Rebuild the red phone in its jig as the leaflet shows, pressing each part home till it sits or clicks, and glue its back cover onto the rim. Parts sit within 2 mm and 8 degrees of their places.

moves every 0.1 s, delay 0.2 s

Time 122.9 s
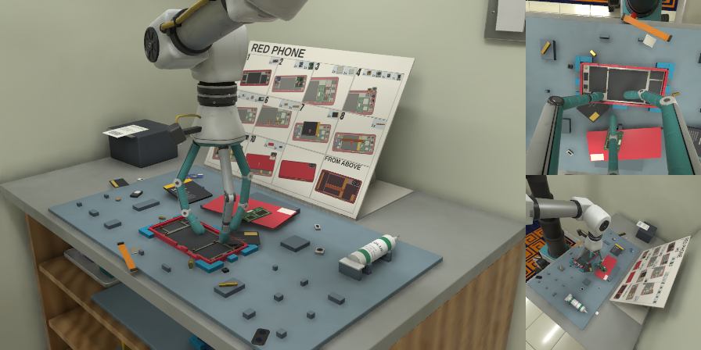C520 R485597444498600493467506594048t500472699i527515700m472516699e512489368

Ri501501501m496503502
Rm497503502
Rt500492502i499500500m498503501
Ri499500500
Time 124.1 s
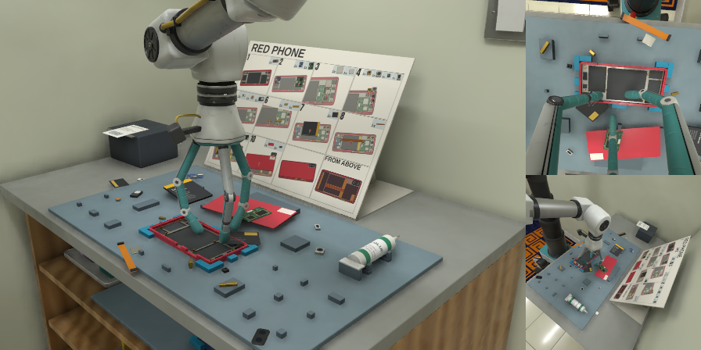C520 R485597445498600494468505594050t500470699i527516700m471515700e512489368

Rt500492503
Rm503504501
Rt500492502m503504500
Rm504504500
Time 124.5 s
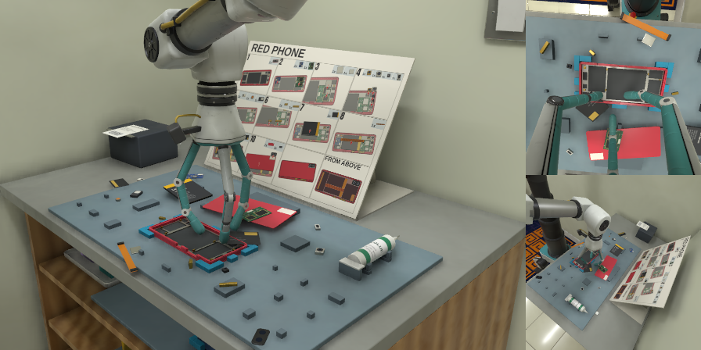C520 R485597445498600494468505595048t500470700i525515700m472515700e512489368

hold
Rm505504500
hold
Rm505504500
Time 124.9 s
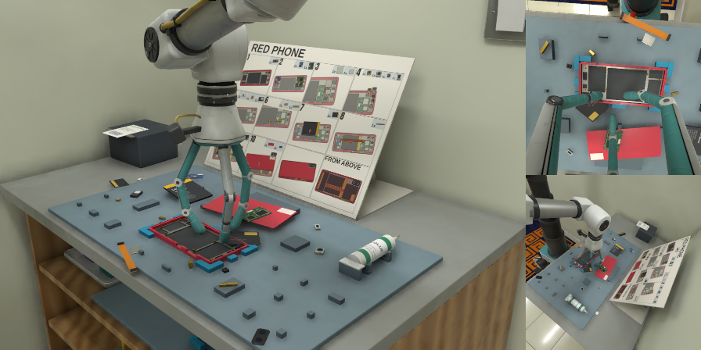C520 R485597445498600494468505595048t500470699i525515700m472515700e512489368

Rt500492503i500500499
Ri501500500
Rm503502500
Rt500491503
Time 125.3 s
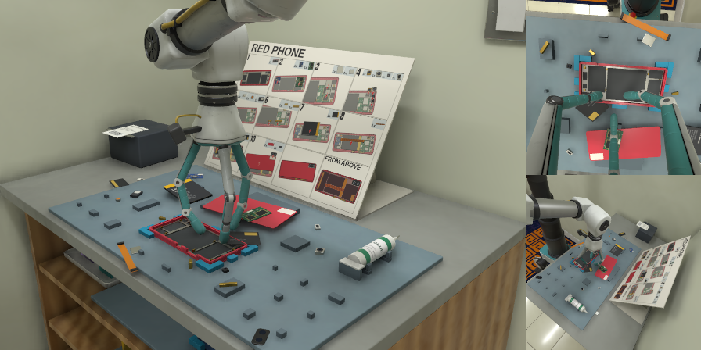C520 R485597445498600494468505595047t500470699i525515699m474517700e512489368

Rm503501500
hold
Rm503500500
hold
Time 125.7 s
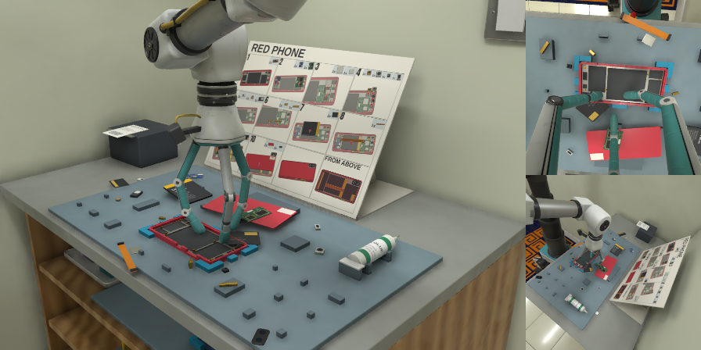C520 R485597445498600494468505595047t500470699i526515699m474517699e512489368

hold
hold
Ri501501500m503499500
Ri501501501
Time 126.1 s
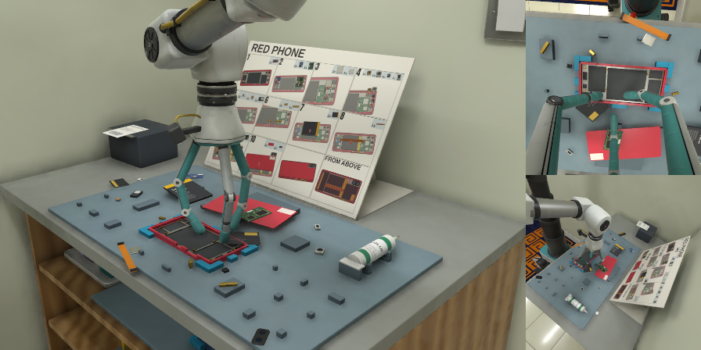C520 R485597445498600494468505595047t500470699i526515699m474517699e512489368

hold
Ri501501501
Rm503499500
hold
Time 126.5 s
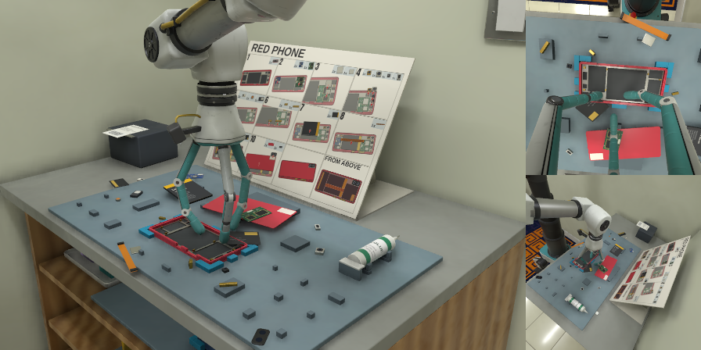C520 R485597445498600494468505594048t500470699i526515699m474516700e512489368

Ri502501500m502498500
hold
hold
Rt500492503
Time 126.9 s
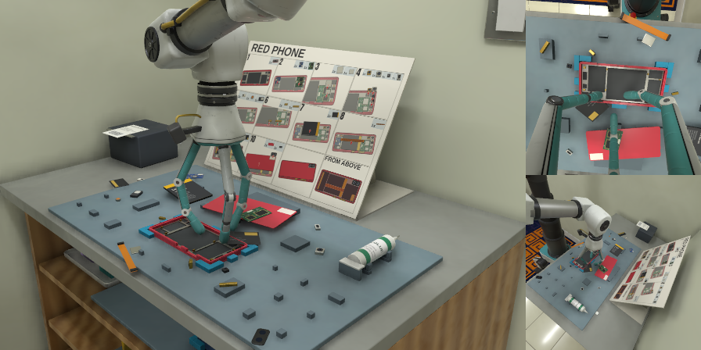C520 R485597445498600494468505594047t500470699i526515699m475516700e512489368

hold
Rm501498500
Ri500501501
hold
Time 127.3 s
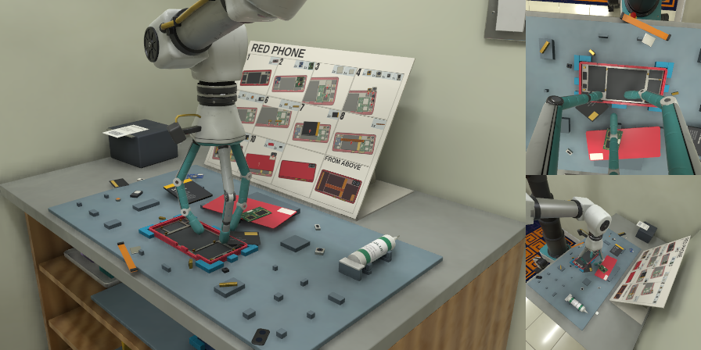C520 R485597445498600494468506594048t500469700i527515699m475516700e512489368

hold
hold
Rm500499500
Rm499500500
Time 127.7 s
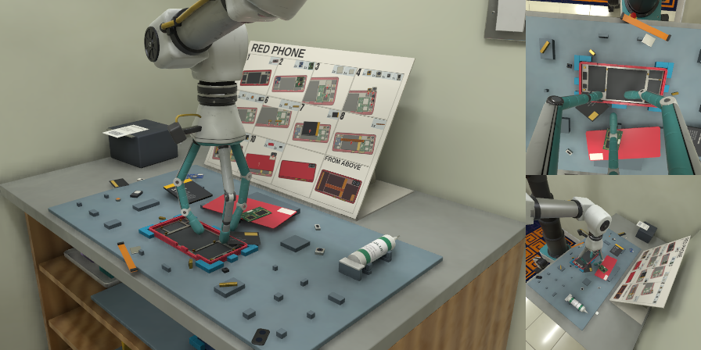C520 R485597445498600493467506594047t500470700i527516700m475514700e512489368

Rm499501500
Ri499500500
Rt500492503m499501500
hold
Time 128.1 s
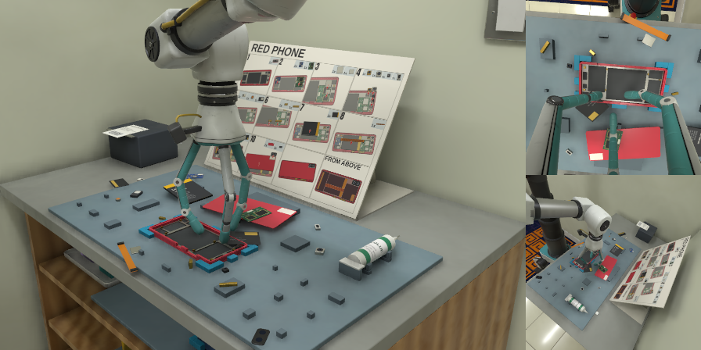C520 R485597445498600493467506594047t500470700i527516700m475514700e512489368

hold
Rt500492503
Ri499499500
hold
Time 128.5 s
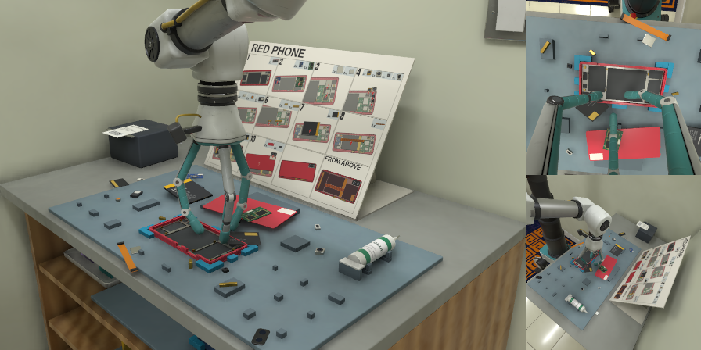C520 R485597445498600493467506594048t500470700i527516700m475515699e512489368

hold
hold
Ri499499500m499500500
hold
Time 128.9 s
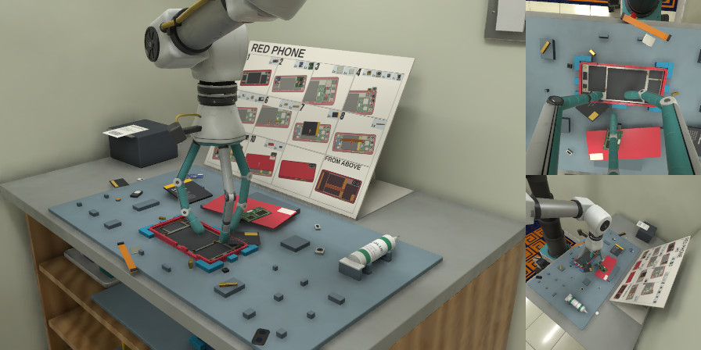C520 R485597445498600493467506594047t500470700i527516700m475515699e512489368

hold
hold
hold
hold
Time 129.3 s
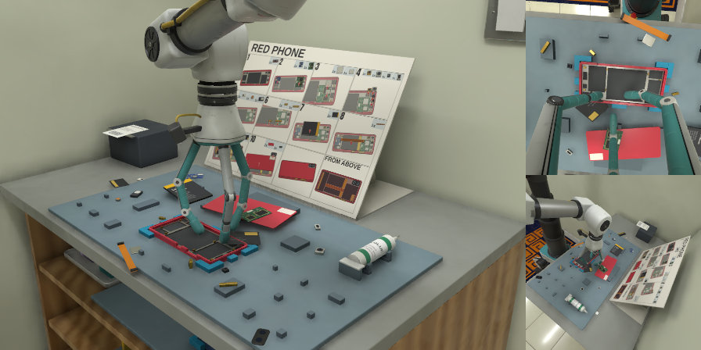C520 R485597445498600493467506594047t500470700i526515700m474515699e512489368

hold
Ri498499500
hold
hold
